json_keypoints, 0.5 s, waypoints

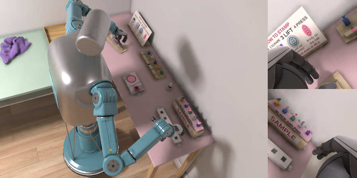R 364 -436 1004, 0 0 -100, 100 0 0, 96, tips 15 -12 123, 21 106 124, 4 106 125. L 438 467 875, 0 0 -100, -96 -27 0, 24, tips 15 -27 124, 21 -66 125, 4 -66 125. Base. Camera -157 -846 2213, 30 51 -80, 91 -40 9
{"right": {"points": [364.0, -435.5, 1123.7, 306.0, -435.7, 1003.7, 422.0, -435.6, 1003.7], "thumb": [15.0, -12.0, 123.1], "index": [21.2, 105.6, 124.2], "middle": [4.0, 106.3, 125.3]}, "left": {"points": [437.9, 466.8, 994.9, 417.0, 460.8, 874.8, 458.9, 472.7, 874.9], "thumb": [15.2, -27.5, 124.5], "index": [21.1, -66.1, 125.3], "middle": [4.3, -65.9, 125.4]}, "base": [0.0, 0.0, 0.000]}

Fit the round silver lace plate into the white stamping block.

{"right": {"points": [363.9, -435.5, 1123.2, 305.9, -435.6, 1003.3, 421.9, -435.6, 1003.2]}, "left": {"points": [437.8, 467.0, 982.1, 425.5, 463.3, 862.1, 450.1, 470.3, 862.2], "thumb": [15.4, -37.0, 124.5], "index": [21.1, -56.7, 125.4], "middle": [4.3, -56.2, 125.5]}, "base": [-0.2, 0.0, 0.000]}
